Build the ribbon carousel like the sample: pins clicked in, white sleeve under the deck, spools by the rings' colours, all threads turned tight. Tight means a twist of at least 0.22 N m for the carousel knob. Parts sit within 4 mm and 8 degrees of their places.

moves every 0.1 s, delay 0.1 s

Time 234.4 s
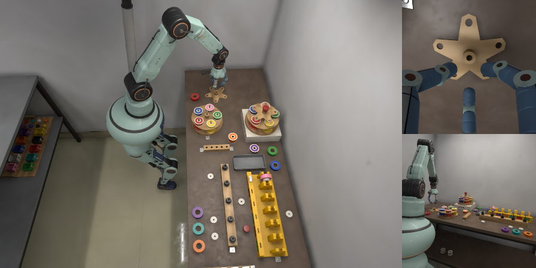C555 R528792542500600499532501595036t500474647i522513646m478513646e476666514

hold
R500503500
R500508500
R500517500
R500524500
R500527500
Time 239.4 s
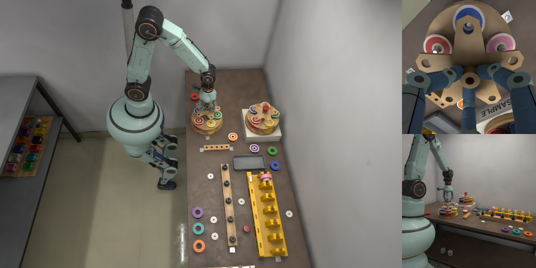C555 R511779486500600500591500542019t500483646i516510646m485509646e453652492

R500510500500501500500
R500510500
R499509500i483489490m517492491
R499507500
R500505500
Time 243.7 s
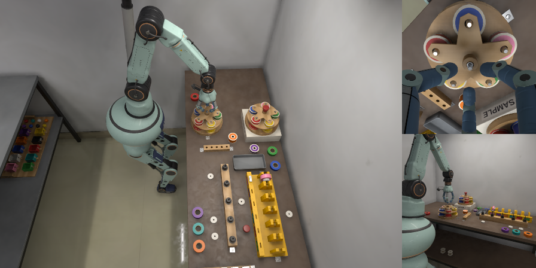C555 R511779485500600499591500541035t500475646i522512646m478513646e452652490

B500480500
B500476500
B500472500
B500469500
B500467500
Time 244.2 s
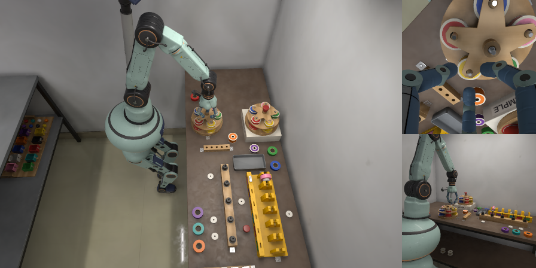C555 R512779472500600499591500541035t500475646i522512646m478513646e453652476

B500465500
B500464500
B500464500
B500464500
B500465500
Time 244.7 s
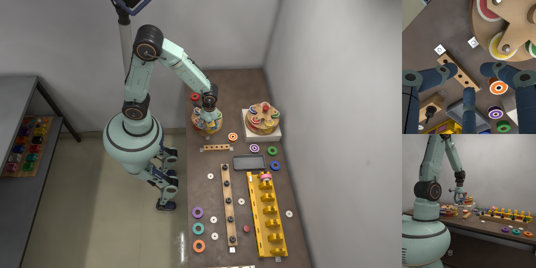C555 R513779452500600500591500541035t500475646i522512646m478513646e454652456

B500468500
B500471500
B500474500
B500477500
B500482500
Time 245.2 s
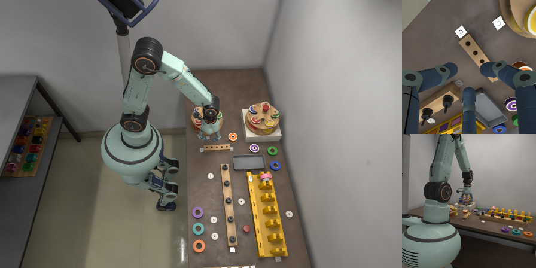C555 R514779436500600500591500541035t500475646i522512646m478513646e455652441

B500487499
B500493499
hold
hold
hold
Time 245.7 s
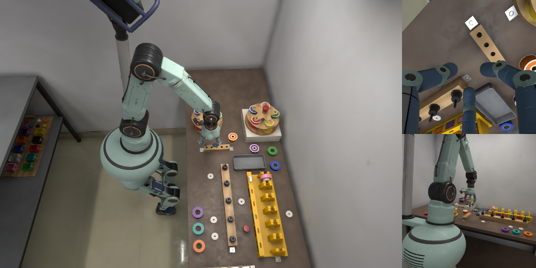C555 R514779431500600500591500541035t500475646i522512646m478513646e455652437

hold
R500500499t500498500i501501500m498501500
R502501495t500496500i503502500m496502500
R504501489500501500500
R509502478500503500500t500498500m498501500
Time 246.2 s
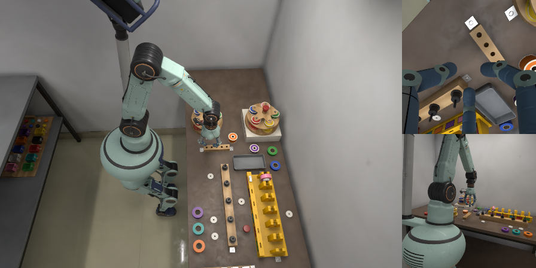C555 R514779430500600500591500540039t500472646i524513646m476514646e456652436

R514503466500504500500
R518505457500504500500
R519505453500505500500
R520505450499505500500
R520505450499505499500
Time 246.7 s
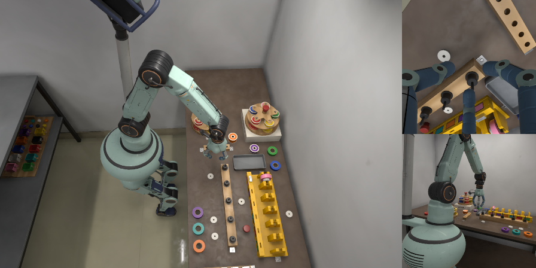C555 R523781408500600500594500533042t500471646i525514646m475515646e467657428

R520506451499505499500
R520506450499505500500
R520505450499505500500
R520505451499505500500
R520505450499505499500
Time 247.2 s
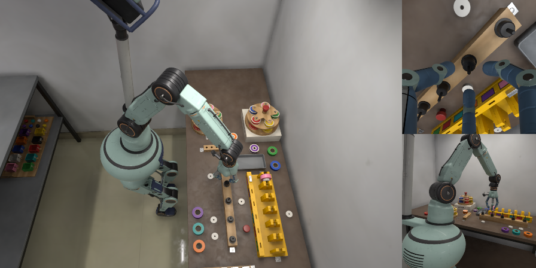C555 R534784381500600500597500524042t500471646i525514646m475515646e478667415

R520506449500505499500
R520505450500506500500
R520505451499506500500
R521505451499505499500
R520506451499505499500
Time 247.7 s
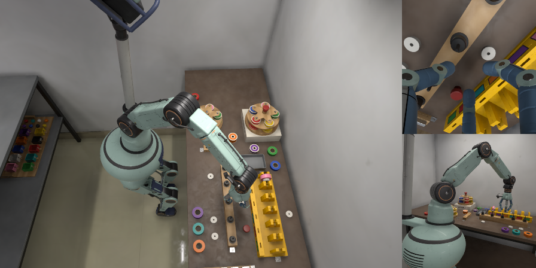C555 R545787353500600500599500513042t500471646i525514646m475515646e487682399

R519507454499505500500
R516508460499504500500
R512510471499503499500
R508511482
R504509491
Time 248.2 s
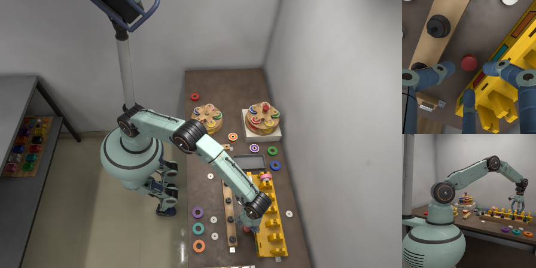C555 R554792332500600500600500506042t500471646i525514646m475515646e493700386

R501506497
R500503500
hold
hold
hold
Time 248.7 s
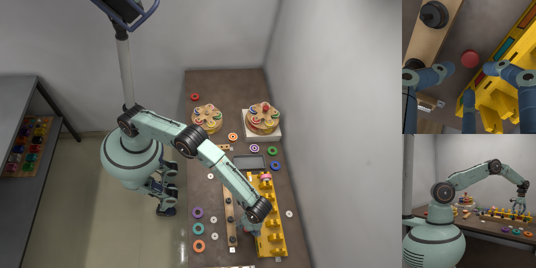C555 R554794330500600499600500506042t500471646i525514646m475515646e493701386

hold
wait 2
R501504501500501500500
R502509502500502500500
R502514501
R501517500
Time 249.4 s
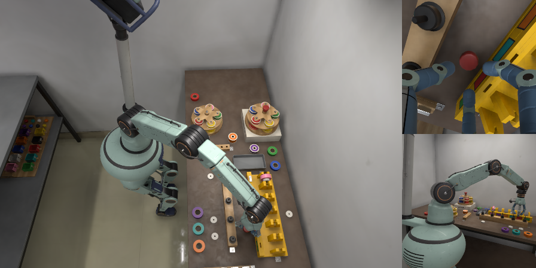C555 R555798331500600499600500504042t500471646i525514646m475515646e494703386

R500519500
R500519501
R501515500
R500511500
R500508500
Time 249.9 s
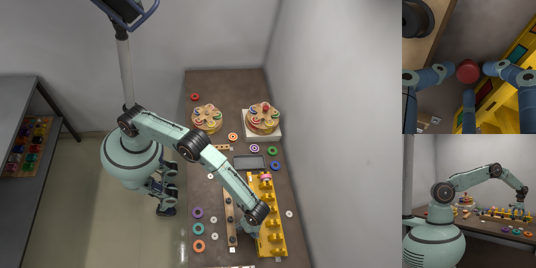C555 R555806331500600499600500504042t500471646i525514646m475515646e496708385

R500505500
hold
R500501500
hold
hold
R500501501t500505500i496498500m504497500
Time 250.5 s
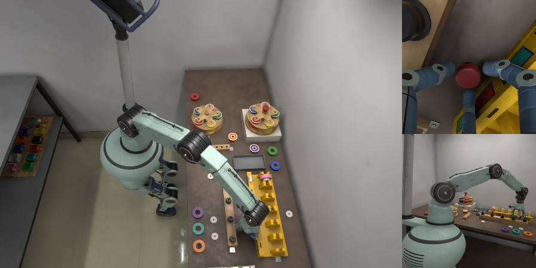C555 R555808331500600499600500504042t500471646i525514646m475515646e496708384

R499502501
Rt500505500m504498500
R500501500t500505500i496498500m504498500
Rt500505500i496498500m504498500
Rt500499500m502499500
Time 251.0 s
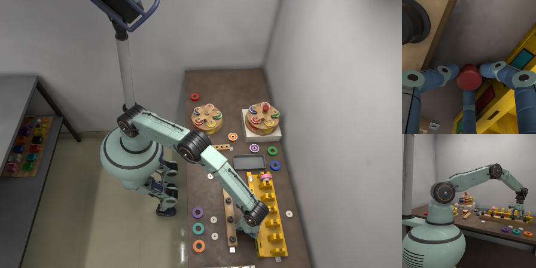C555 R555808331500600499600500504030t500478647i520512647m480512647e496708384

Rt500503499i496497498m505497498
Rt500509496i489493495m512493494
R500499500t500516493i483490491m518489490
R500495500i482490490m518489490
R500489500
R500478500
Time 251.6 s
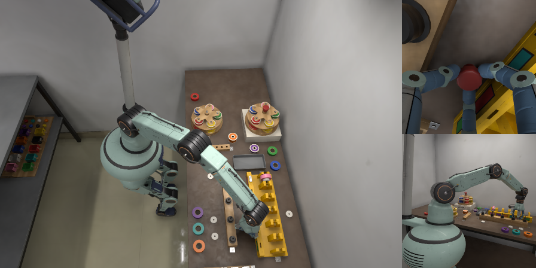C555 R555807331500600499600500504027t500479646i519511646m481511646e495707385

R499468501
R497465507500496500500
R495468514500491500500
R494477522500487500500
R493487528501484501500
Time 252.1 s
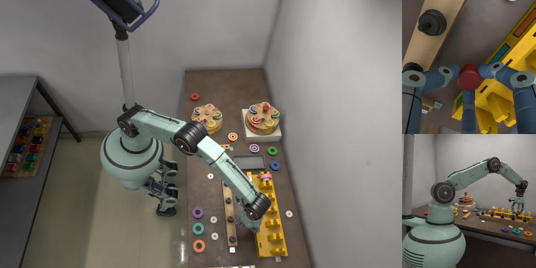C555 R553791335501600499599499513027t500479646i519511646m481511646e492694391

R492493531501482501500
R491495531500481500500
R491496531500482500500
R491496531500482501500
R492496531500481501500
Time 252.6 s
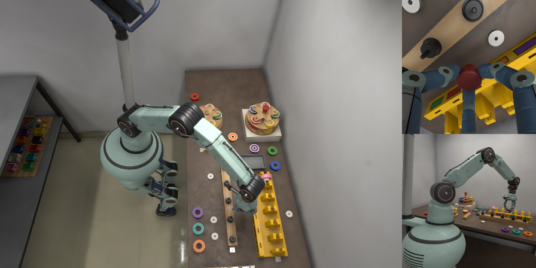C555 R549787352501600499589500546027t500479646i519511646m481511646e488681401

R492495531501481500500
R491495531501482500500
R491495531500482500500
R492496531500481500500
R491496531500482501500
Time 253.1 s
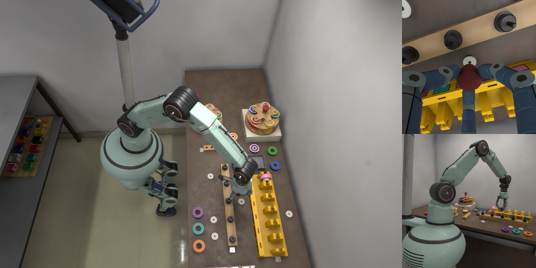C555 R544785369501600499567500574027t500479646i519511646m481511646e483672411

R491496531500482501500
R492495530501482500500
R492495531501481500500
R491496531500481500500
R491496531500482500500
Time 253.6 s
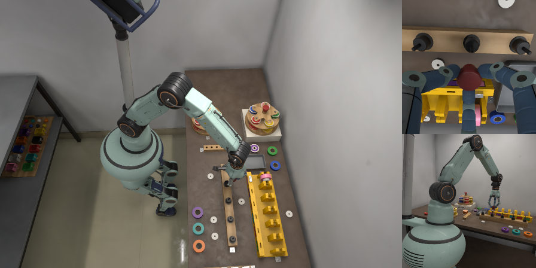C555 R539782387501600499537500593027t500479646i519511646m481511646e478665420

R492495530501482501500
R492495530501482501500
R491496531500481500500
R491495531500481500500
R492495531500482500500
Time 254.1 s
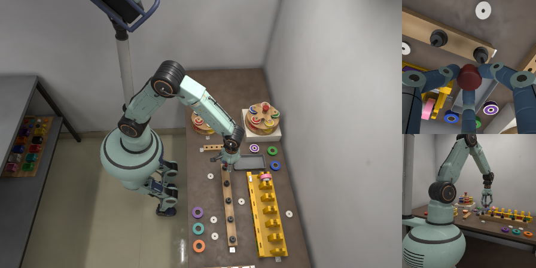C555 R534780404501600499502501600027t500479646i519511646m481511646e471659428

R492496531500482500500
R491496531501482501500
R491495531501482501500
R492495531500481500500
R492496530500481500500
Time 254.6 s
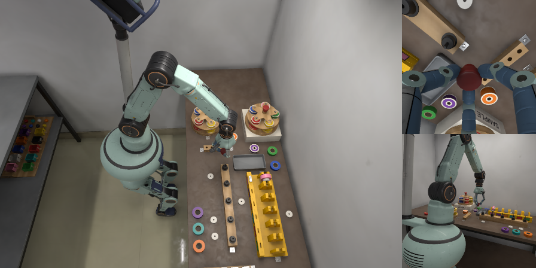C555 R530777421500600499467501595027t500479646i519511646m481511646e465656434

R491496530501482500500
R491495531501482500500
R491495531500482500500
R492496531500481501500i484489491m518491491
R492496531501481501500
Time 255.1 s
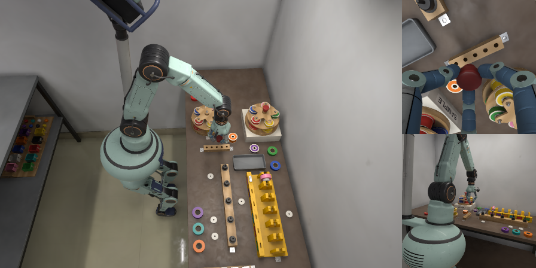C555 R525775438501600499437501577027t500479646i519511646m481511646e460653439

R492496530501482500500
R491495530501482500500
R491495530500482500500
R492496531500482500500
R492496531501482501500
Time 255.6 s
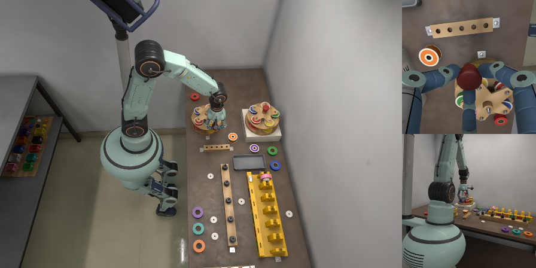C555 R520772455501600499414501551027t500479646i519510646m482511646e456652442

R491495531501481501500
R492495530501482500500
R492495530501482500500
R492496531500481500500
R492496529500483500500
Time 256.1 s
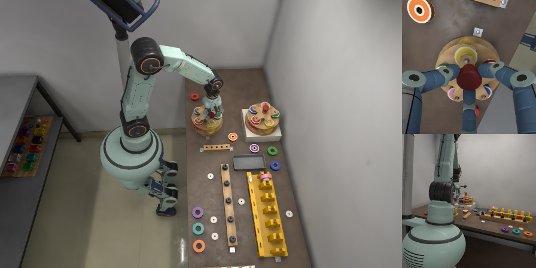C555 R516770472501600499401501517027t500479646i519510646m482511646e454652445

R495498517501490500500
R498499505i483491491m517490491
hold
R500500500500500501500
hold
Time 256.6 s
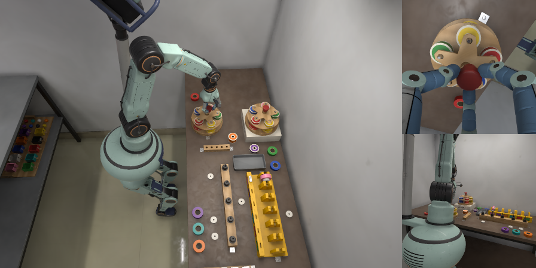C555 R514769478501600500400501504027t500479646i519511646m481511646e454652446

hold
R497500510500494500500
R494500520500488500500
R495504520500488500500
R497508513500492500500
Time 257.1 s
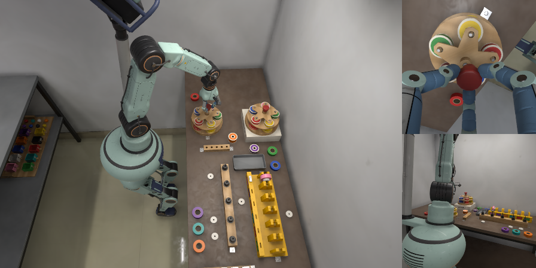C555 R512769484500600499400500493027t500479646i519511646m481511646e455652448

R499508506
R499506502501499500500
hold
hold
hold
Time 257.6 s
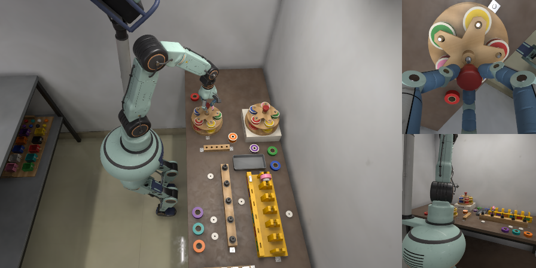C555 R512772486500600500401500488027t500479646i519511646m481511646e456653449

R501504500
R501509500
R501514500
R501516500
R501514501
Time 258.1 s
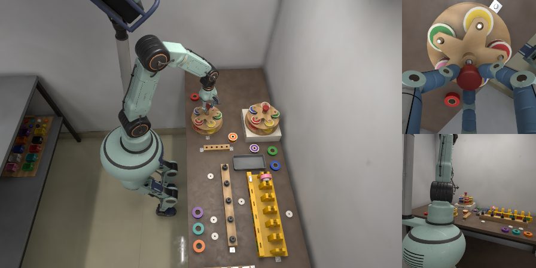C555 R512777486500600500401500488027t500479646i519511646m481511646e460654451

R501511500
R500508500
R500508500t500515493m516490492
R500508500499500500500t500514493m517490491
hold
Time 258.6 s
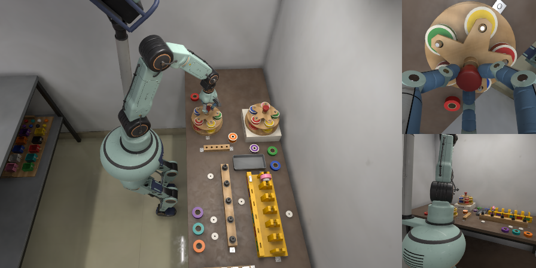C555 R512780487500600500401500488027t500479646i519510645m482510645e462655452

hold
hold
R499503499
R499499499
R500498500
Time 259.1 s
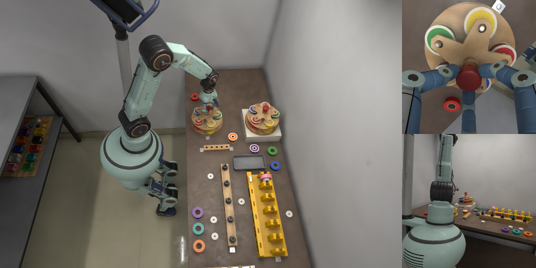C555 R512779487500600500401500488027t500478646i519510645m482510645e461655452

R500496500
hold
hold
hold
R500502500
R499504501
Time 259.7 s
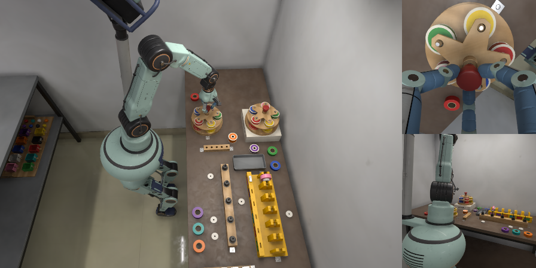C555 R512779487500600499401500488027t500478646i519510645m482511645e461655452

R499506501
R499507500
R500506500
R501504500
R501503500t500513495i482489491m518489491
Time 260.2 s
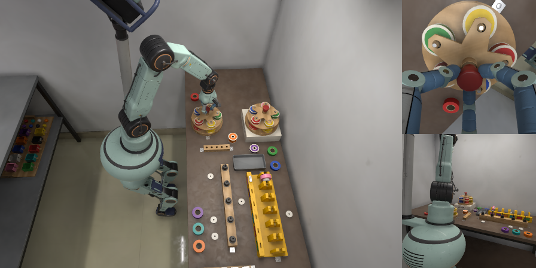C555 R512781487500600499401500488027t500479645i519511645m482511645e462656453

hold
hold
R501503500500523500500
R501503500500546500500
R501503500500554500500
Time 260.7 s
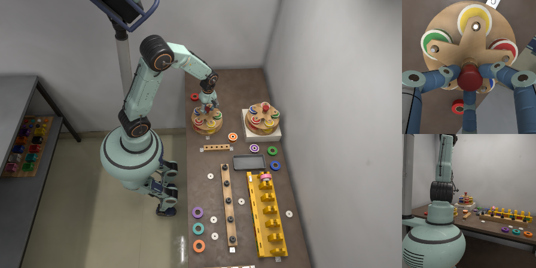C555 R512781487500600500402500521027t500479645i520511645m482512645e462656453

R501503500500556500500
R501503500500557500500
R500503500500556500500
R500503501500555500500
R501503501500556500500
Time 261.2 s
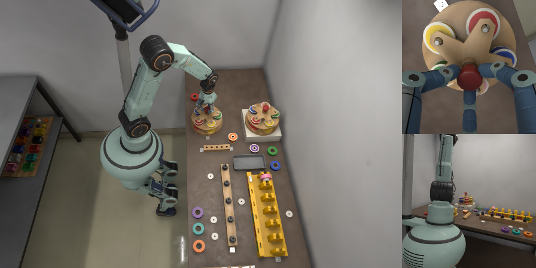C555 R512781487500600500470500595027t500479646i520510645m483511645e462656453

R501503501500556500500
R500503501500556500500
R500503501500556499500i480492490
R501503501500556499500
R501503501500556500500
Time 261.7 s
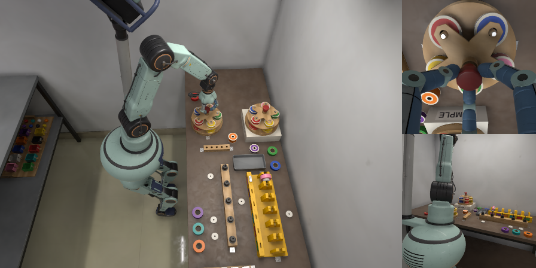C555 R512781486501600499567500575027t500478646i520510645m482511645e462656453

R501503501500557500500
R501503501500556499500
R501503501500556499500
R501503501501556499500
R502503501501555499500
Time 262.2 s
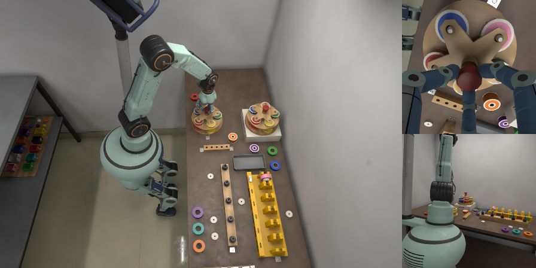C555 R512781486500600499598500479027t500478646i519510645m482510646e462656453

R502503501500556500500
R502503501500556500500
R502502501500555499500
R502502501500555499500t500513495m518489490
R502503501500555499500i483490491
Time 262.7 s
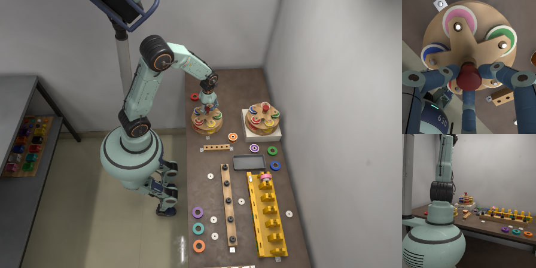C555 R512781487500600500531500405027t500479646i519511645m481510646e462656453

R502503501499557500500t500510496i487492494m515492493
R501502500499556500500t500503499i496497498m505497498
R502502500500552499500t500499500i501500500m499500500
R501503500500533499500t500497500i502502500m497501500
R501502500t500497500i502501500
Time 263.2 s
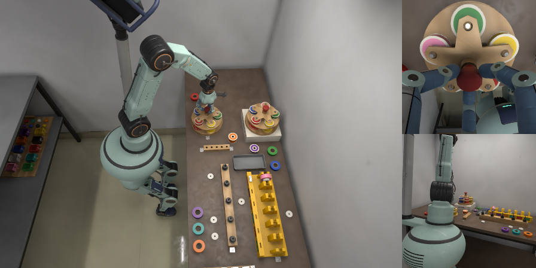C555 R512782487500600500444500417031t500477646i520511645m479512646e462656453

hold
hold
R499500500500493500500i499500500
R499499500500483500500
R500499500500467500500t500499500i499500500
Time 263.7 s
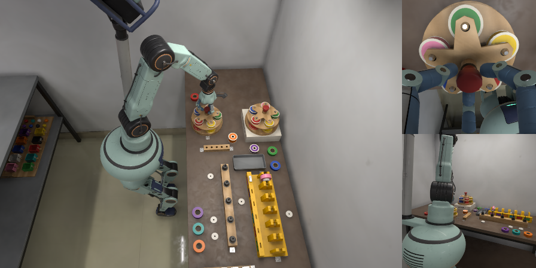C555 R512782487500600500453500411034t500475646i521512645m478512646e462656453

R500500500500453500500i501500500m499501500
R500500500500448501500
R500500500500447501500t500499500
R500500500500447500500i502501501
R500500500500446500500t500499501
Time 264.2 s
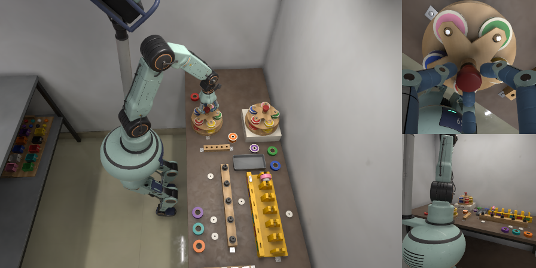C555 R512782487500600499546499411036t500474646i522512646m477513646e462656453

R500500500500446500500
R500501500500446501500
R500500500500446501500m499501501
R500500500500447500500
R500500500500446500500
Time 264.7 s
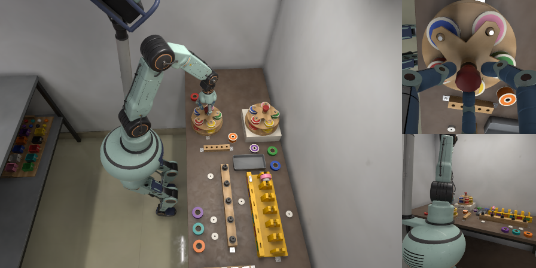C555 R512782487501600499600499492038t500473647i523513646m476514647e462656453

R500500500500446501500
R500500500500447501500
R500500500500446500500
R500500500500447500500
R500500500500446501500
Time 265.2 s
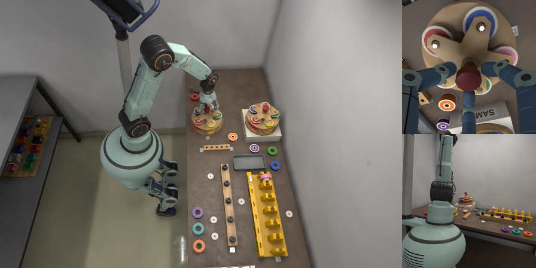C555 R512782487501600499558500581039t500473647i523513646m476514647e462656453

R500500500500447501500
R500500500500447500500
R500500500500446500500
R500500500500446500500
R500500500500446500500
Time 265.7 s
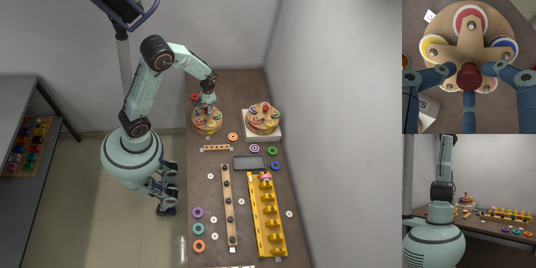C555 R512782487500600500461501592039t500473647i523513646m476514647e462656453

R500500500500447500500
R500500500500446501500
R500500500500446501500t500506500i496498501m505497500
R500500500500446500500
R500500500500451500500t500506500i496498500m505497500
